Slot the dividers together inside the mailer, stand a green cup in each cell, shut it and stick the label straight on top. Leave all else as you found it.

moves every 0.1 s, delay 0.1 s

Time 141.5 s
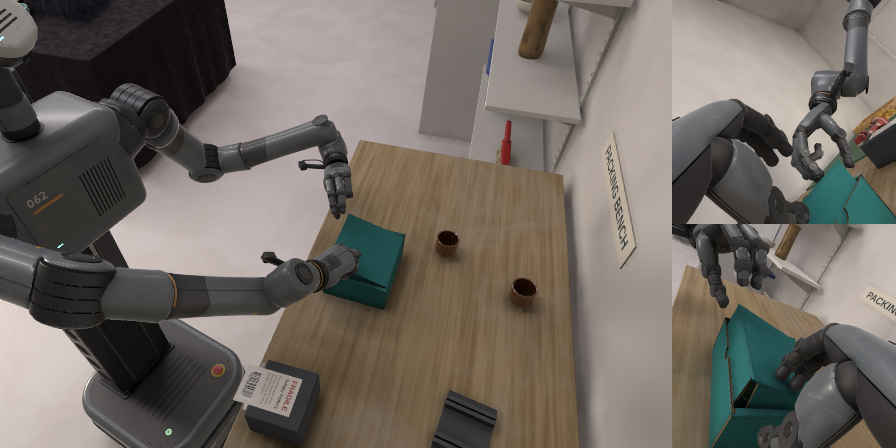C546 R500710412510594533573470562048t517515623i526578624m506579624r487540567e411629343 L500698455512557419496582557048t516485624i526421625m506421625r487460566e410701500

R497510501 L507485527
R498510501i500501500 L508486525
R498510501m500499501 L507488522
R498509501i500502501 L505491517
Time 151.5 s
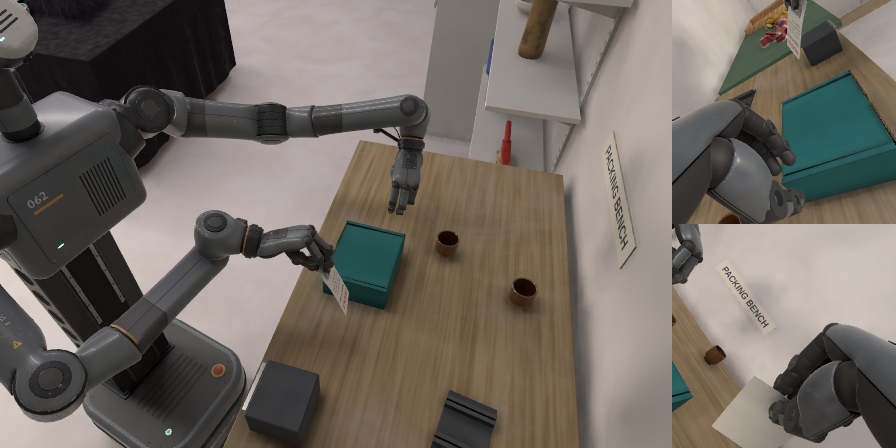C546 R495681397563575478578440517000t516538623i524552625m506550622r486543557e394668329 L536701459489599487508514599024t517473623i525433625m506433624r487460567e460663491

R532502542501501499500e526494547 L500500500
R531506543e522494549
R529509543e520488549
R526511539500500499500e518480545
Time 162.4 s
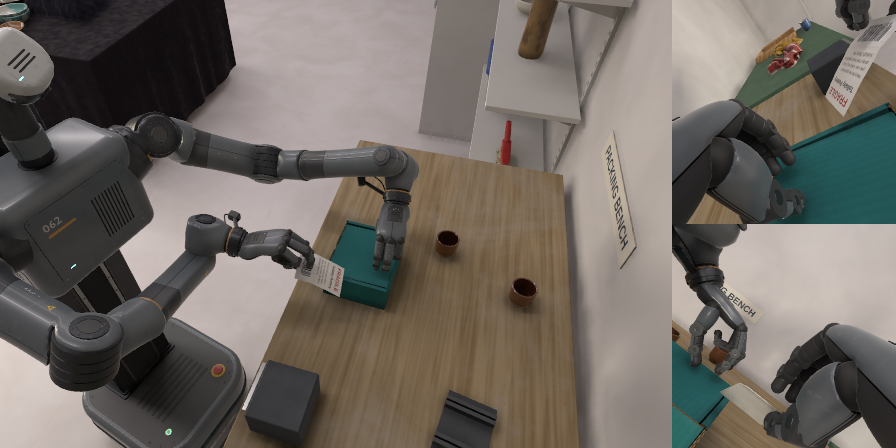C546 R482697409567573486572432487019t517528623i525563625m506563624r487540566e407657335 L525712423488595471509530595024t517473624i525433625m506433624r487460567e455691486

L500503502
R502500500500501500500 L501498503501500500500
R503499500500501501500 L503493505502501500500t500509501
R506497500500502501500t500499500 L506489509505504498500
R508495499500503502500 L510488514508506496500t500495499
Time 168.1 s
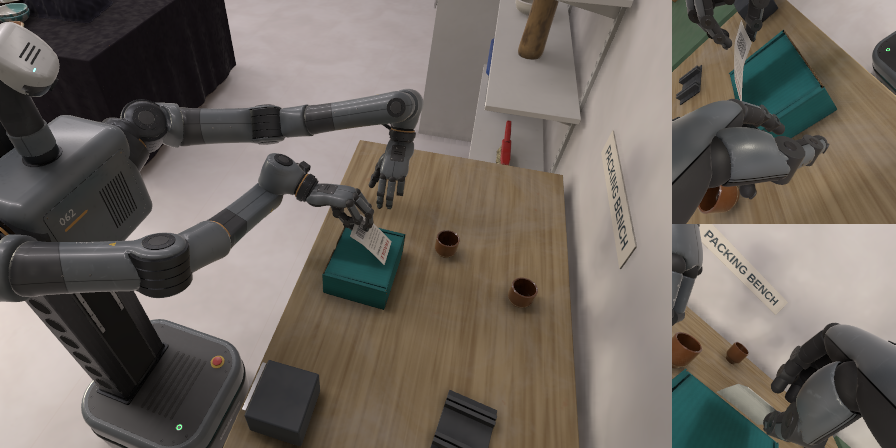C546 R514693433548584473581446477019t517528624i525563625m506563624r487540566e426654373 L534704478504598517524483596040t572428598i531373611m506370620r485421620e456669498

Rt501500499 Lt488480485i501491491m500487488
Li500496495m500494493
Lt496497498r499492492
Rt500499500
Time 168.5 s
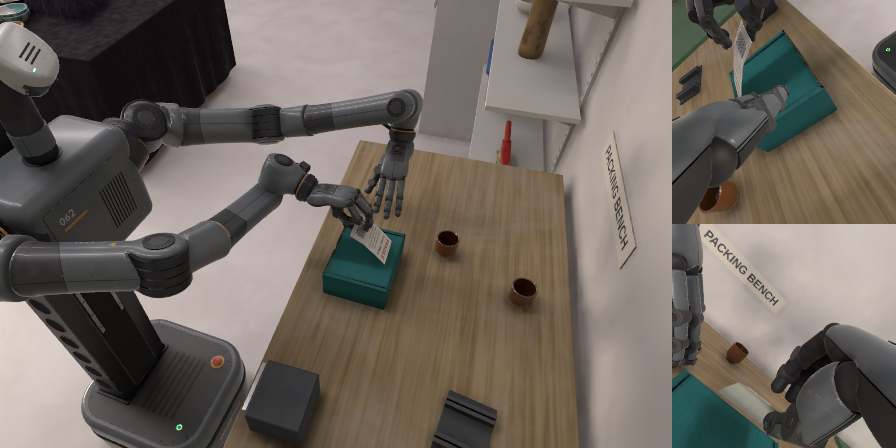C546 R514693433548584473581446477019t517528623i525563625m506563624r487540566e426654373 L534704478504598517524483595029t561399575i533358598m506348603r479362604e456669498

R500502499 L500501499499500500500t499499499
R500504499 L500502498498500499500t499500500
R500507499499501500500 L500504496497501499500
R500510500e500497506 L500505495495501499500
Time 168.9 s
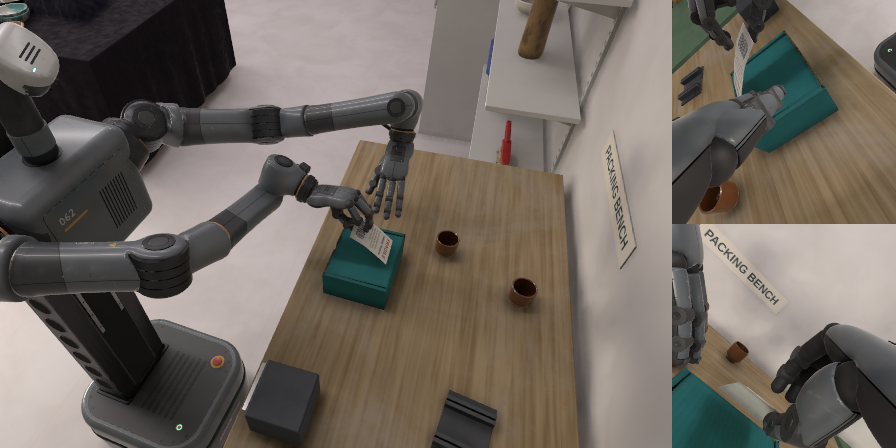C546 R514694433548584473581446477020t517527623i525563625m506563624r487540566e426654373 L534705477505599515524484596028t559397574i533357596m506347601r478356597e456669498

R498512500499501501500t499500500e501494507 L501506494494501498500
R496512500499501501500e501498506 L501507494494501498500
R494513501 L501508493493502498500
R494513502 L501507493493502498500
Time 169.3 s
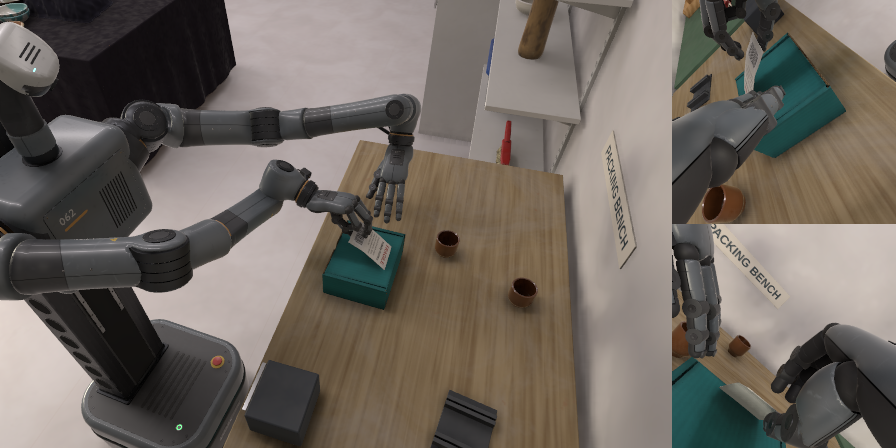C546 R513699433547584471581446476020t517527623i525563625m506563624r487540566e426653375 L535708475507599507525491596028t557397574i533357596m506347601r478356597e455671499

R493513502t500501500 L501508493493501498500
R494513502 L500508493493501498500
R495512502 L500508493494502498500
R496511502 L501507493494502498500
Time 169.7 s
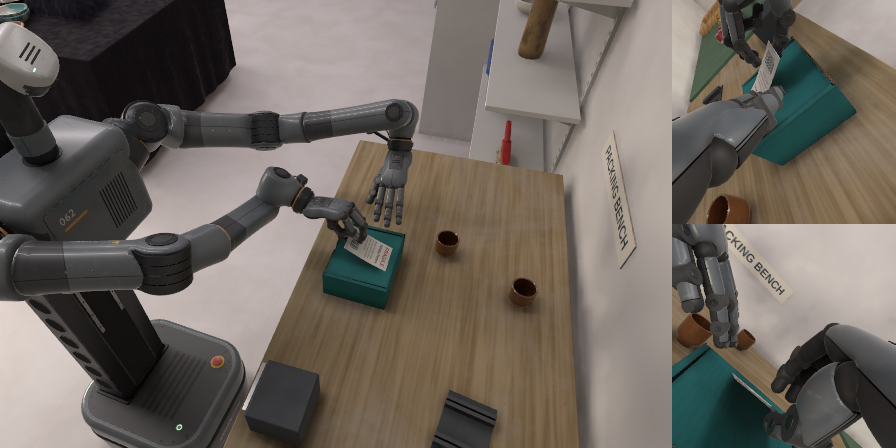C546 R510705434547584471581446476019t516528623i525563625m506563624r487540566e425656376 L535711471510599496527501596028t557397574i533357596m506347601r478356597e454674499

R498510500 L501507494494501499500
R499508500 L501506495495501499500
R499505500 L500504497496501499500
R499503500t500500501 L500502498
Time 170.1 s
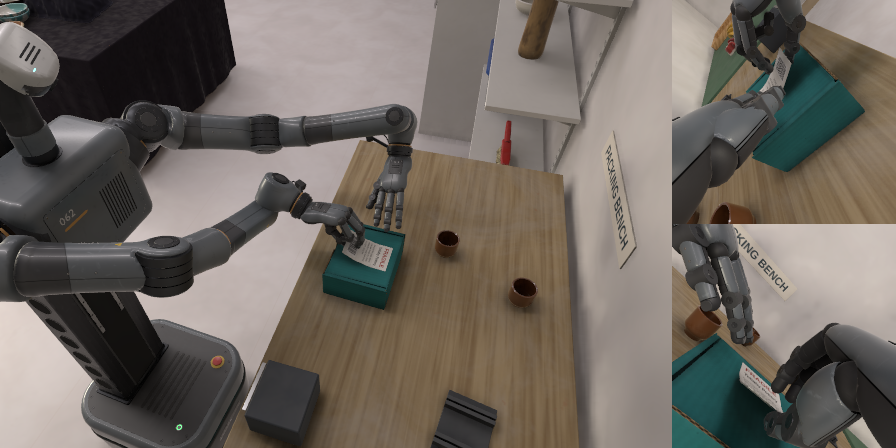C546 R509709434547584471581446476019t517528623i525563625m506563624r487540566e425659377 L536714468512598488529508595028t557397574i533357596m506347601r478356597e454676498

R499502500 L500501499499500500500
hold
Rt501500500
Rt501499500
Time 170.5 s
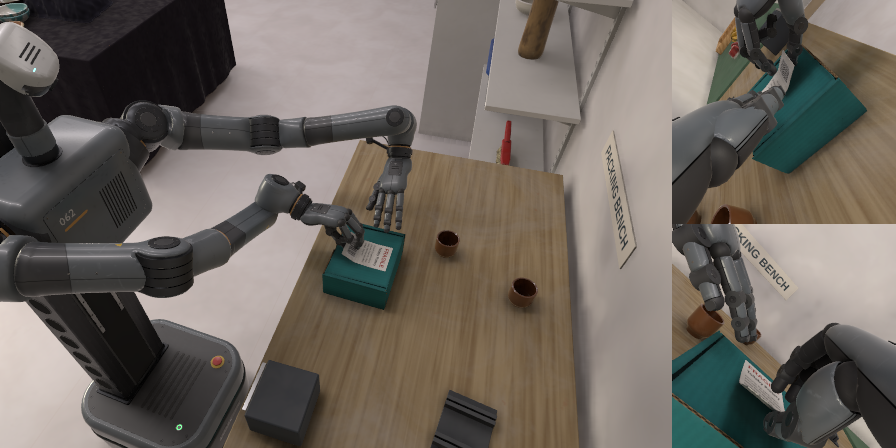C546 R509710434547584471581446476019t517528624i525563625m506563624r487540566e425659377 L536715468512598485530511595028t557397574i533357596m506347601r478356597e454676497

hold
Rt500499500
hold
hold
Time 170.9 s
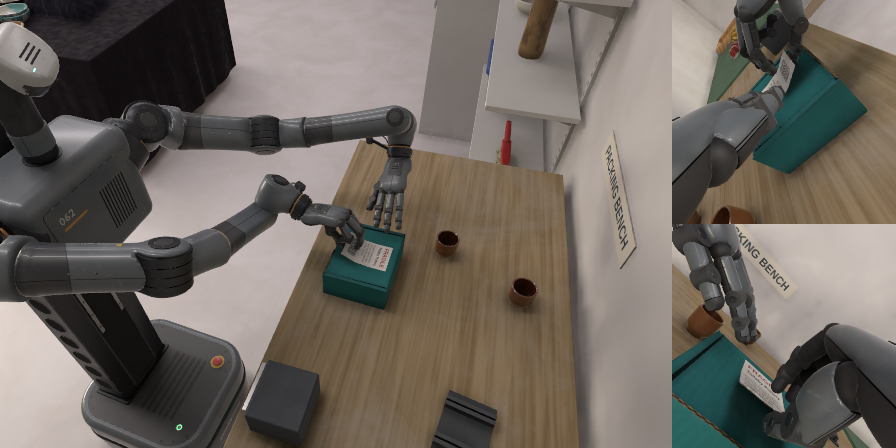C546 R509710434547584471581447476020t517527624i525563625m506563624r487540566e425659377 L536715468512598485530511595028t557397574i533357596m506347601r478356597e454676497

L499500496
L497501491
Rt500500499 L495503483
L494504477500500501500
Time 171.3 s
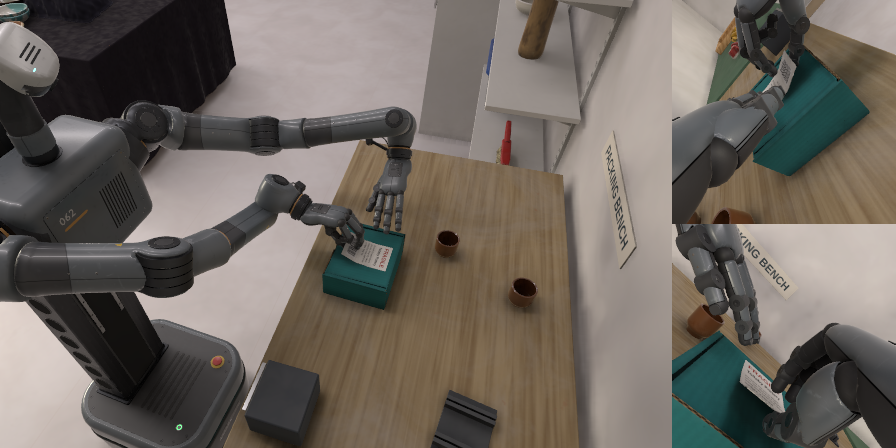C546 R509710434547584471581447476020t517527624i525563625m506563624r487540566e425659377 L535715466512598485530510595028t557397574i533357596m506347601r478356597e454677498

L494506476
L494508477500500501500
L495510484
Rt500501500 L497510491
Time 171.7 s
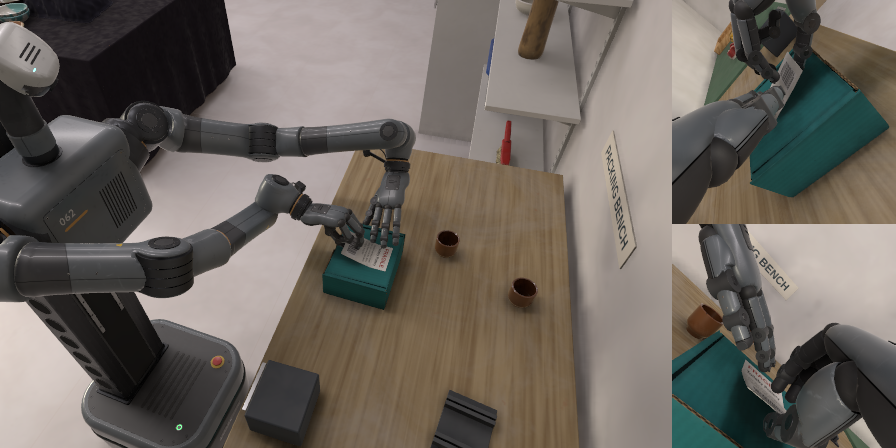C546 R509710434547584471581447476020t517527623i525563625m506563624r487540566e425659377 L533718456511598486530511595028t557397574i533357596m506347601r478356597e452682496

L499509495
L499508498
L500506500
L500504500
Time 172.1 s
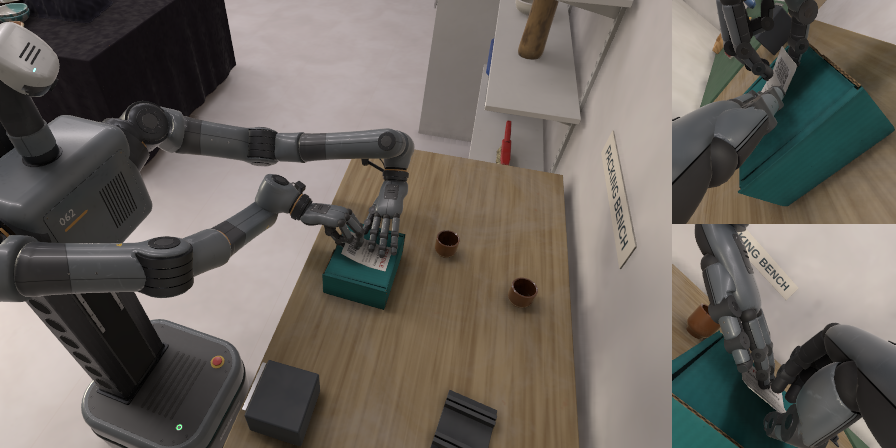C546 R509710434547584471581447476019t517528623i525563625m506563624r487540566e425659377 L532722454511598485529511595029t557397574i533357596m506347601r478356597e452684495

L500503500i500501501m500500501
Lm500501501
L500502500501500500500i500502502m500501501
Rt500501500 Lm500501501
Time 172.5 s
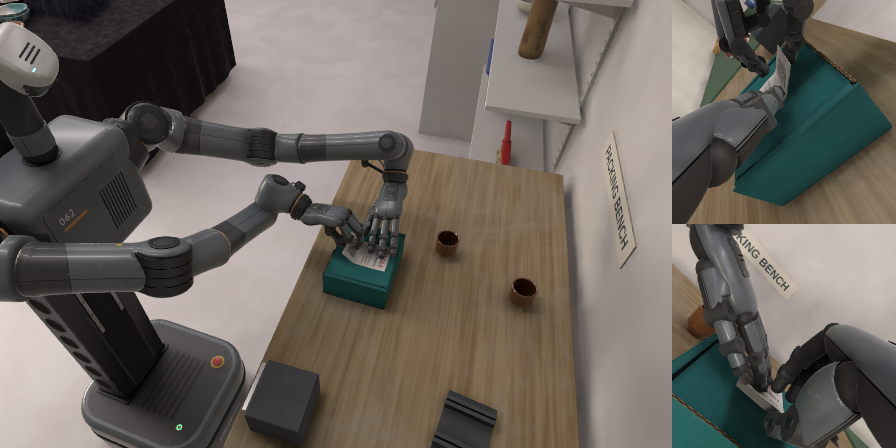C546 R509710434547584471581446476019t517528623i525563625m506563624r487540566e425659377 L532723454511598485530511595029t557397574i533356595m506346600r478356597e452684495

Rt500502500 Lm500501502
Li500502502m500502503
hold
L500502500i500502503
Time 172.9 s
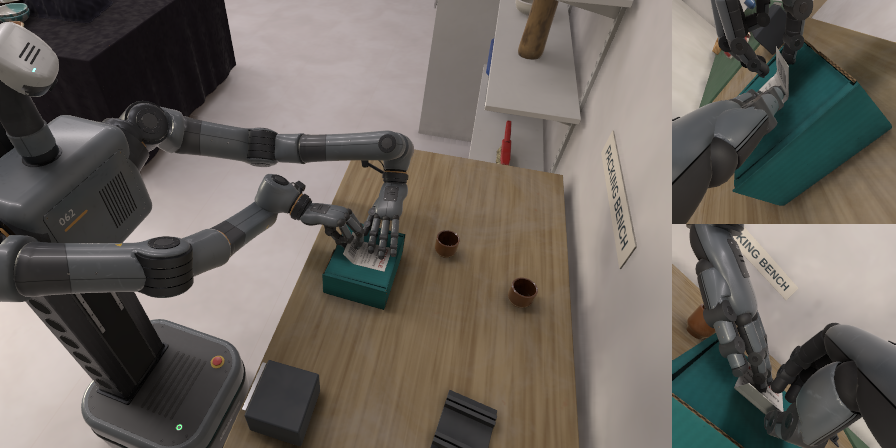C546 R509710434547584471581447476017t517530623i525563625m506563624r487540566e425659377 L532723454511598485530511595029t557397574i533357596m506346600r478356597e452684495

L500503500
L500505500
L500506500
L500507500m500503503
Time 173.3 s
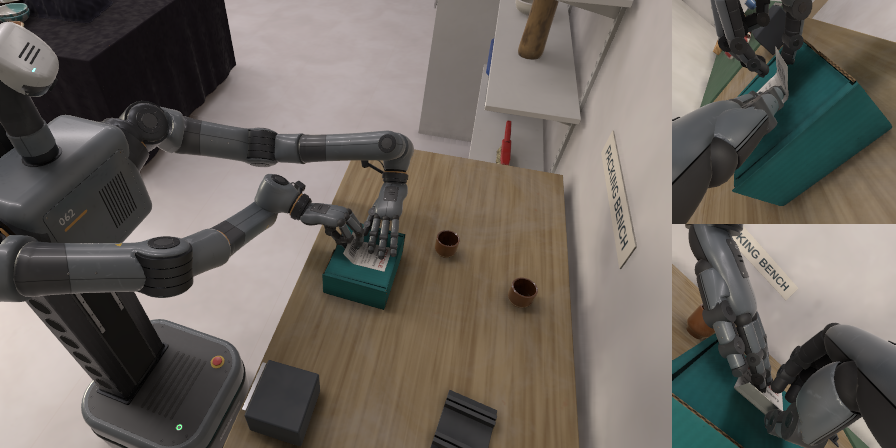C546 R509710434547584471581446476017t517530623i525563625m506563624r487540566e425659377 L532723454511598484530512595029t557397574i533357596m506346600r478356597e452684495

R500500500
R498500501 L500506500i500502503
R496500501 Lm500504504
R495500501 Li500502502m500505505
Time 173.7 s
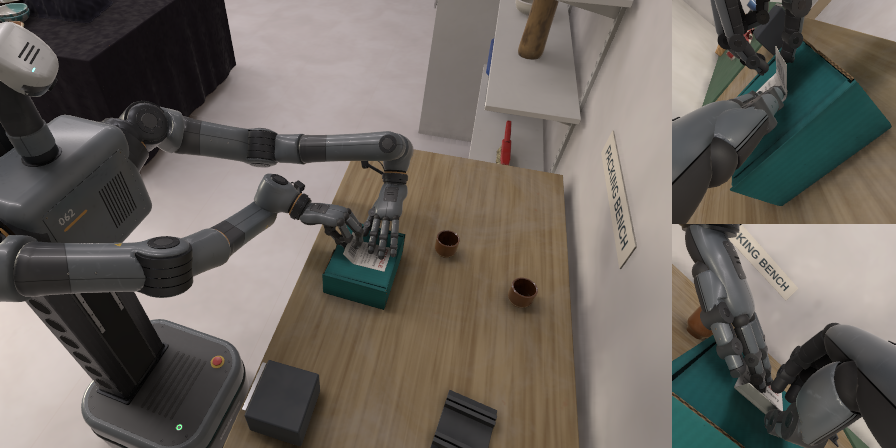C546 R508710435547584471581446476017t517530623i525563625m506563624r487540566e425659377 L532724454510598483529513595030t557397574i534356595m506345599r478356597e452684494

R494500502 Li500503504
R492500503 Lm500504505
R492500503e501497501 Li499504504m500505505
R493500502 Li500503503
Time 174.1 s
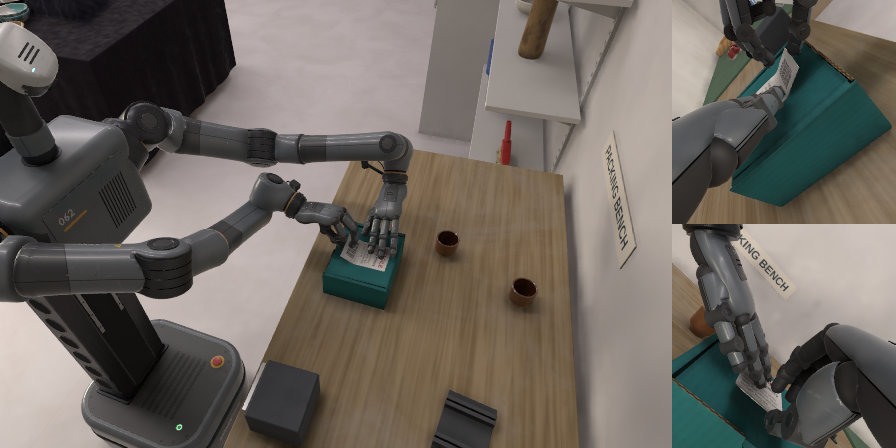C546 R505710436547584471581446476017t517530623i525563625m506563624r487540566e425660376 L532724453510598483529513595030t557397574i533356595m506346599r478356597e452684494

R495500502
R497501501 Li499504504m500503504
R498501501
Li499505504m500503505
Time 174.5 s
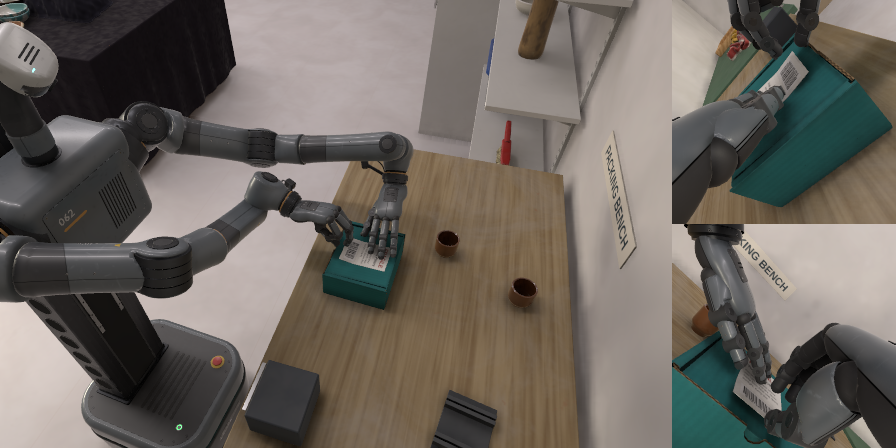C546 R503710437547584471581446476017t517530623i525563625m506563624r487540566e425659376 L532724453510598483529513595029t557397574i533356595m506346599r478356597e452684494

R500500500 Li499505505m500506507
Lm500507508
Li500503503
Li500503504
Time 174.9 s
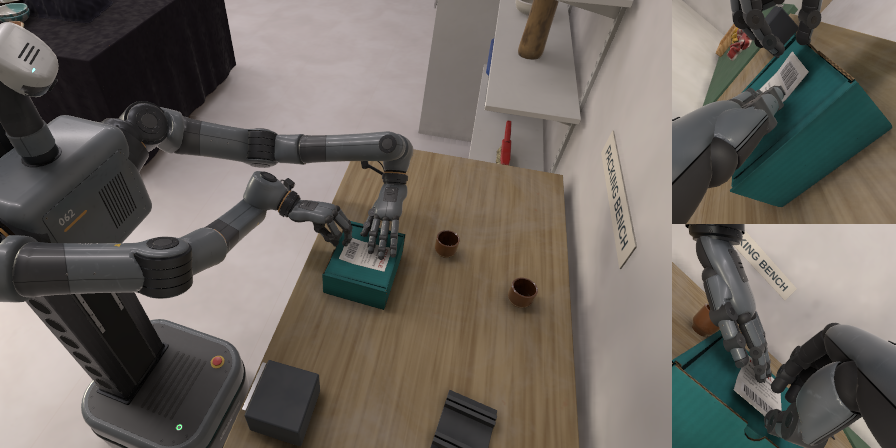C546 R502710437547584471581446476017t517530623i525563625m506563624r487540566e425659376 L532724453510598483529513595029t557397574i533357595m506346600r478356597e452684494

Lm500507508
R502501500
Li499504505
R502501500 Li499505506
hold
R501501500
